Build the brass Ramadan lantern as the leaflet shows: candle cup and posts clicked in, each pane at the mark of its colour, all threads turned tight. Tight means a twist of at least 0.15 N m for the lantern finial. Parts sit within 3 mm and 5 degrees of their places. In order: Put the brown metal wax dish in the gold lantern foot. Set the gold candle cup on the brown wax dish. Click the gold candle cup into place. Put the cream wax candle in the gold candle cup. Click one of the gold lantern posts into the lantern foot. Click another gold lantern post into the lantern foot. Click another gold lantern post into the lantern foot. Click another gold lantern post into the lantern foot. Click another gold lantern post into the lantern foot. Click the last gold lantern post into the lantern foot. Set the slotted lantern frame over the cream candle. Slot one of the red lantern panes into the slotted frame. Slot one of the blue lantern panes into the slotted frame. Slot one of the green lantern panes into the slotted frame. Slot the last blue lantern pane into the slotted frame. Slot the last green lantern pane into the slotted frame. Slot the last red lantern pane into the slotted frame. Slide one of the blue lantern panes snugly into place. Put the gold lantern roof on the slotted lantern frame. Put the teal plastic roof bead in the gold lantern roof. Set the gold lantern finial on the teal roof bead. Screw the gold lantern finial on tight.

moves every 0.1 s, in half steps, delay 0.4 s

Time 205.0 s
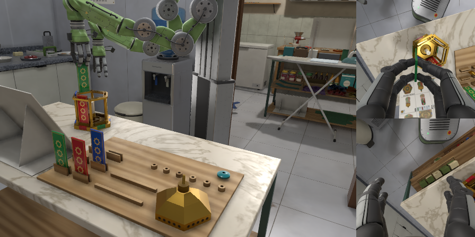C521 R394581633500600500543500410126t518426647i518574647m482574647r482426647e465545648 L396558559502600501570499428000t518508646i518493646m482493646r482508646e468518561

L503504499
L503528499
L503560499e503536499
L502588501e508546501
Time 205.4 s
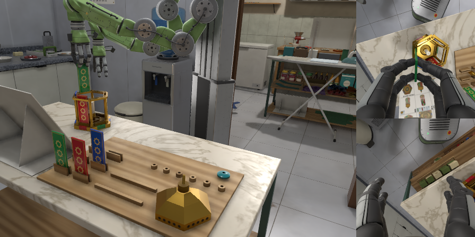C521 R394581633500600500543500410126t518426647i518574647m482574647r482426647e465545648 L396557559503600501570499428000t518508646i518494646m482493646r482508646e468518561

L502598501
L504588502
L504566500
L504540500
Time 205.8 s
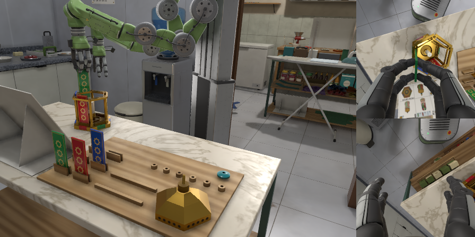C521 R394581633500600500543500410126t518426647i518574647m482574647r482426647e465545648 L396568559503600501570499428000t518508646i518493646m482493646r482508646e469524562

L503518499
L503510499m500517492r500482491
L503512499
hold
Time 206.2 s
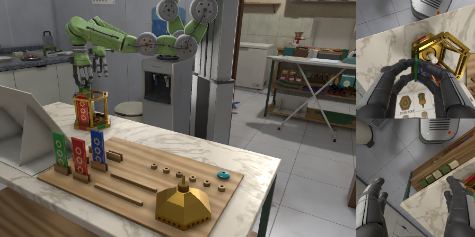C521 R394581633500600500543500410126t518426647i518574647m482574647r482426647e465545648 L396583559503600501570499428000t518508646i518493646m482493646r482508646e470534562

L503502499
hold
hold
L504496500t500487493i500519490m500513494r500486494
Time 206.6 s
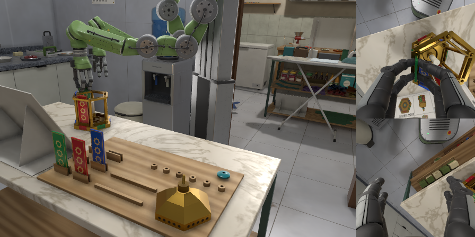C521 R394581633500600500543500410126t518426647i518574647m482574647r482426647e465545648 L396586559503600501570499428000t518508646i518493646m482493646r482508646e470535562

Lt500495498i500507497m500505498r500495498
L503496499t500501500i500499500m500499500r500501500
Lt500501500i500499500m500499500r500501500
Lt500502500i500499500m500498500r500501500
L503496499t500502500i500498500m500498500r500502500
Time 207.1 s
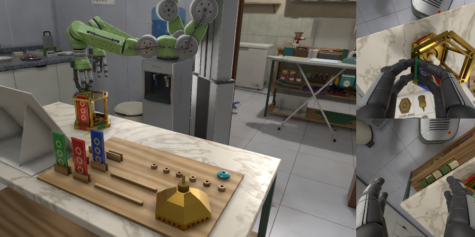C521 R394581633500600500543500410126t518426647i518574647m482574647r482426647e465545648 L396586559502600501570499428000t518509646i518493646m482492646r482509646e471535562

L504480502t500505500i500493500m500495500r500505500
L504464502t500502500i500496500m500497500r500503500
L504458500t500504500i500494500m500495500r500505500
L503464499
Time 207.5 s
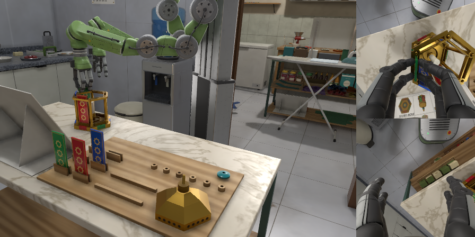C521 R394581633500600500543500410126t518426647i518574647m482574647r482426647e465545648 L396585559503600501570499428005t518512647i518491647m482490646r482511646e470535562

L503478499m500497500
hold
hold
hold
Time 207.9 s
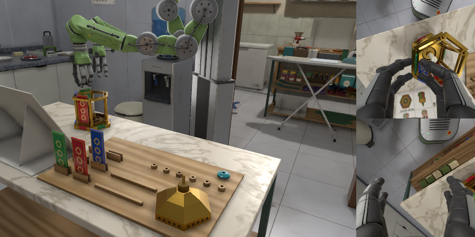C521 R394581633500600500543500410126t518426647i518574647m482574647r482426647e465545648 L396578559502600501570499428016t518516647i518485647m482485646r482516646e470531562

B498504500
B491514500
B483528499
B476539499
B474545500
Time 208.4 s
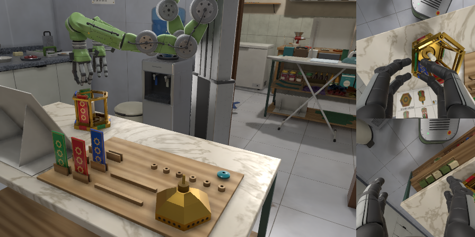C521 R394581633500600500543500410126t518426647i518574647m482574647r482426647e466545648 L396577559503600501570499428018t518517647i518483647m482483647r482517646e470530561

B475543500
B481533500
B489518499
hold
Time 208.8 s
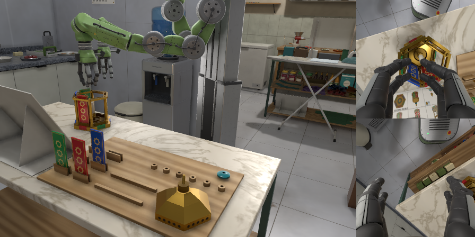C521 R409581624500600500543500410126t518426647i518574647m482574647r482426647e480545639 L410577550502600501569499428018t518517647i518483647m482483647r482517646e485531552

hold
hold
hold
hold
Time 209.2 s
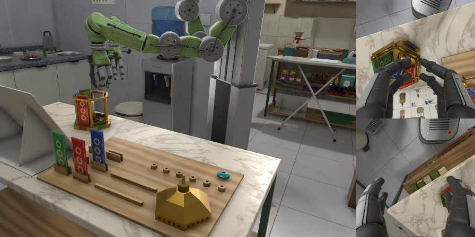C521 R419580617499600500543501410126t518426647i518574647m482574647r482426647e488545633 L420577543502600502569500428018t518517647i518483647m482483647r482517646e493530546

hold
hold
hold
hold
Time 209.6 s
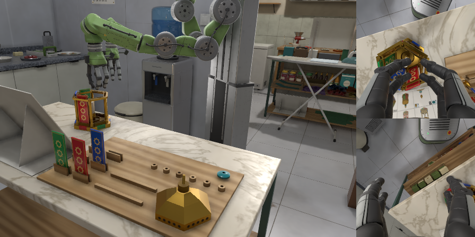C521 R417582619500600500543500410126t518426647i518574647m482574647r482426647e488545633 L418577545503600501569499428018t518517647i518483647m482483647r482517646e493531547

hold
L508498480500508500500
L517496453500516500500
L523494427499526502500
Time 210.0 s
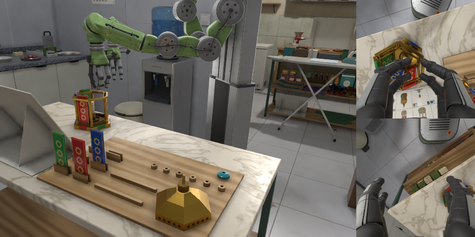C521 R417581618500600500543500410126t518426647i518574647m482574647r482426647e488545633 L419577544502600501569499428018t518517647i518483647m482483647r482517646e493530546

L525494411499532502500
L525496402500536500500
L525496400500536500500
L525494400500536500500
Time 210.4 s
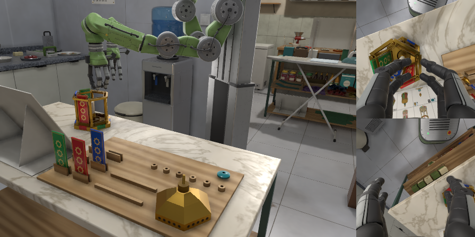C521 R417581618500600500543500410126t518426647i518574647m482574647r482426647e488545633 L421577536502600501561499421018t518517647i518483647m482483647r482517646e495530543

L528494399499538502500
L528494399499538502500
L527494401497536501500e505478457
L525494400498536499500e501482455
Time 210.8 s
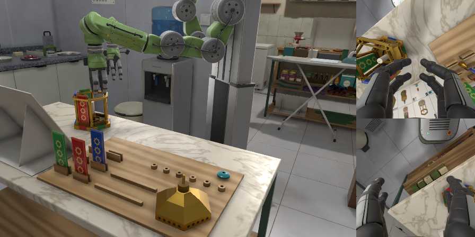C521 R417581618500600500543500410126t518426647i518574647m482574647r482426647e488545633 L425576515502600501539500408018t518517647i518483647m482483647r482517646e498528534

L525494400500538500500e500490452
L526496398499538502500
L525494400497538501500e499490450
L527494401497536501500e498486447
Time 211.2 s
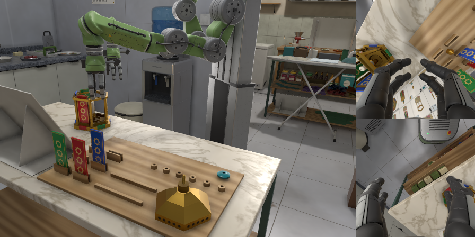C521 R417581618500600500543500410126t518426647i518574647m482574647r482426647e488545633 L430575494501600500513500401018t518517647i518483647m482483647r482517646e500525525

L527496401499536502500e497488445
L526496398499538502500
L527502403499538502500
L524506410499534502500
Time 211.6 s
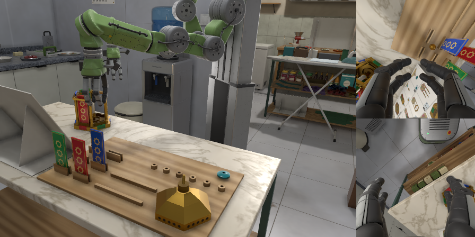C521 R417581618500600500543500410126t518426647i518574647m482574647r482426647e488545633 L435575473501600500486500401018t518517647i518483647m482483647r482517646e500523515

L520514424499528502500
L513520451497518501500
L508526481497508501500
L503522499
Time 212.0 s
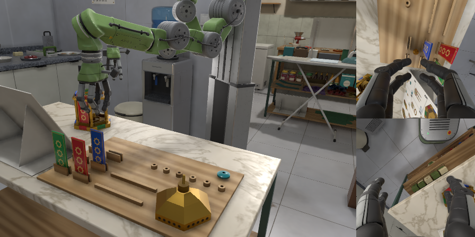C521 R417581618500600500543500410126t518426647i518574647m482574647r482426647e488545633 L440575453500600501460501408018t518517647i518483647m482483647r482517646e499518502

L501512503
hold
hold
L502498501500502500500
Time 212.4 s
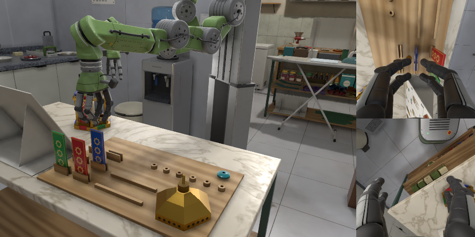C521 R417581618500600500543500410126t518426647i518574647m482574647r482426647e488545633 L442580446500600501452501412018t518517647i518483647m482483647r482517646e499518498

Le498516499
hold
Le499514502
L503498503
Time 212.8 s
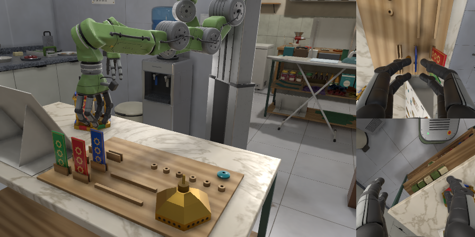C521 R417581618500600500543500410126t518426647i518574647m482574647r482426647e488545633 L442581446500600500452500412018t518517647i518483647m482483647r482517646e499519498

hold
L503498503
L503508503
L504518502500498500500
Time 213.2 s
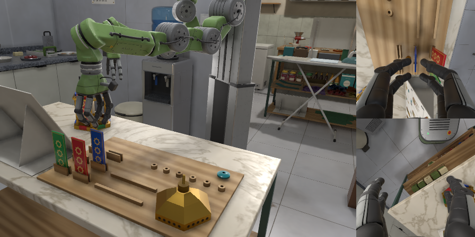C521 R417581618500600500543500410126t518426647i518574647m482574647r482426647e488545633 L442581446500600500452500412018t518517647i518483647m482483647r482517646e499520498

L504530502
L504534502
L503530503
L503522503
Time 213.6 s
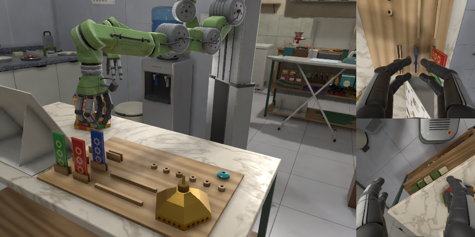C521 R417581618500600500543500410126t518426647i518574647m482574647r482426647e488545633 L442583446500600500452501412018t518517647i518483647m482483647r482517646e499521498

hold
hold
L502498501
Lt500497500i500503500m500503500r500498500
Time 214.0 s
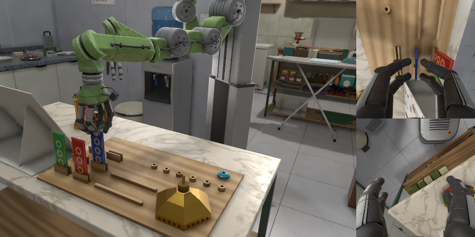C521 R417581618500600500543500410126t518426647i518574647m482574647r482426647e488545633 L442589446500600501453501412018t518517647i518483647m482483647r482517646e499525498

Lt500495500i500505500m500505500r500495500
Lt500495500i500505500m500505500
Lt500495500i500505500m500505500r500495500
Lt500495500i500505500m500505500r500495500
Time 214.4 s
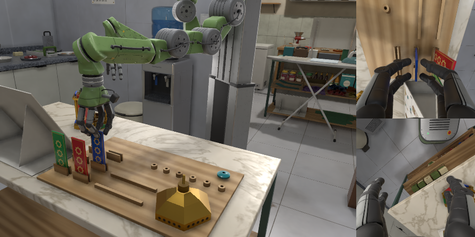C521 R417581618500600500543500410126t518426647i518574647m482574647r482426647e488545633 L442590446500600500452500412017t518516647i518484647m482484647r482517646e499525498

Lt500495500i500505500m500505500r500495500
Lt500495500i500505500m500505500r500495500
Lt500497498i500505498m500504498r500496498
Lt500492495i500513493m500513493r500488494
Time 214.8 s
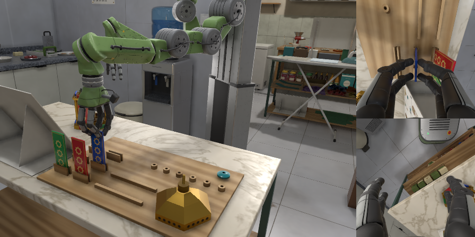C521 R417581618500600500543500410126t518426647i518574647m482574647r482426647e488545633 L442590446500600500452500412004t518510647i518490647m482490647r482511647e499525498

Lt500486492i500521488m500521488r500480489
Lt500484492i500523488m500522488r500478488
Li500522489
Lr500479489
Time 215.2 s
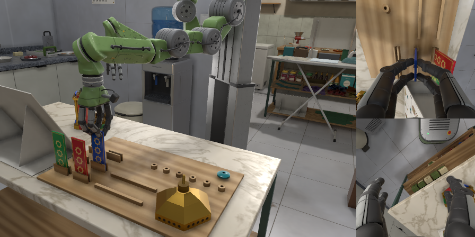C521 R417581618500600500543500410126t518426647i518574647m482574647r482426647e488545633 L442590446500600500452501412001t518508646i518492647m482492646r482509646e499525498

Li500522488
hold
hold
hold
L502498505
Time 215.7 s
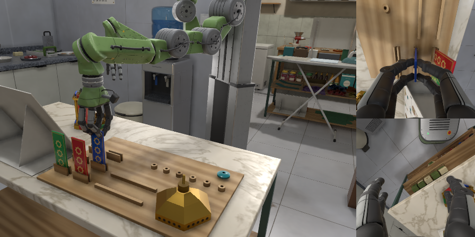C521 R417581618500600500543500410126t518426647i518574647m482574647r482426647e488545633 L442590446500600500452500412000t518508646i518492646m482493646r482508646e499525498

hold
hold
L501496503
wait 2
L503460503
L501422507
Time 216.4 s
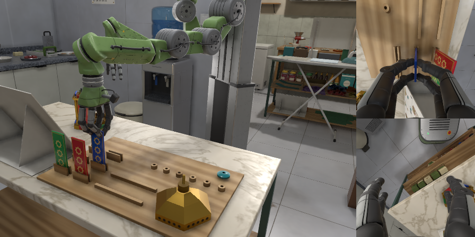C521 R417581618500600500543500410126t518426647i518574647m482574647r482426647e488545633 L442590446500600500452500412000t518508646i518492646m482493646r482508646e499525499

L499406523499506502500
L496418548500512500500
L489430575500518500500
L483442595501522498500
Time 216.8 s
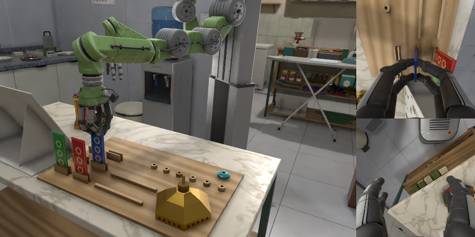C521 R417581618500600500543500410126t518426647i518574647m482574647r482426647e488545633 L442585446500600500452500412000t518508646i518492646m482493646r482508646e499522499

L480456606501524498500
Re496498498 L479462610501524498500e497502555
L481468611501524498500
L481470611503524499500
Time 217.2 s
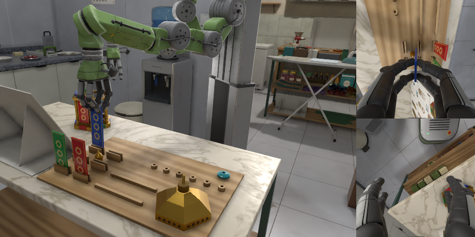C521 R418581618500600500543500410126t518426647i518574647m482574647r482426647e488545633 L440569457499600500444499417000t518507646i518492646m482493646r482508646e500519507

L482472614503526499500
L483472612501526498500
L480472613501526498500
L480472613503524499500
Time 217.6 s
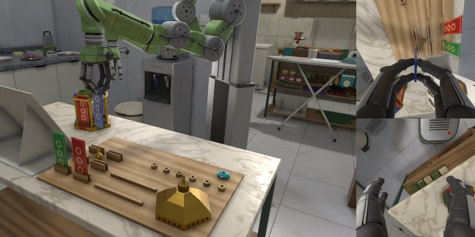C521 R417581618500600500543500410126t518426647i518574647m482574647r482426647e488545633 L436562479499600499431499428000t518507646i518492646m482493646r482508646e501519519

L481472611503524499500
Re498498499 L482472609501526498500e488490545
L482472609500526500500e486486546
L482474609502524501500e486484544
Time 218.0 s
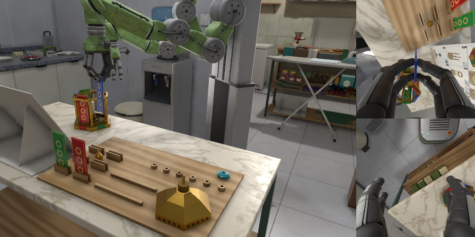C521 R417581618500600500543500410126t518426647i518574647m482574647r482426647e488545633 L431556502500600499419499441000t518507646i518492646m482493646r482508646e500516530

L482476609502524501500
L482482607502524501500
L482486603502522501500
L486496587500520500500
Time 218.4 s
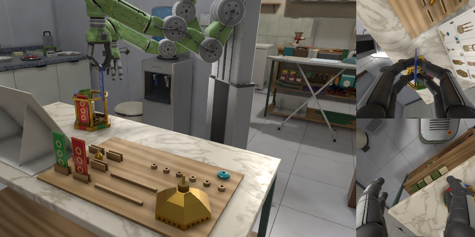C521 R417581618500600500543500410126t518426647i518574647m482574647r482426647e488545633 L427551525500600499410500457000t518507646i518492646m482493646r482508646e499513540

L493512555500514500500
L499522523
L503520503
L503512497502500501500
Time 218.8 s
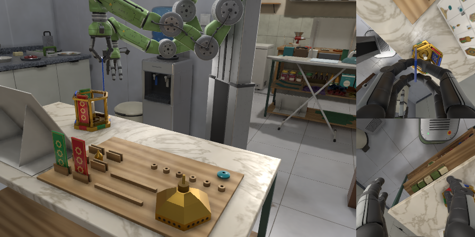C521 R417581618500600500543500410126t518426647i518574647m482574647r482426647e488545633 L422548547500600500404500472000t518507646i518492646m482493646r482508646e495510549

hold
hold
L504498502
hold
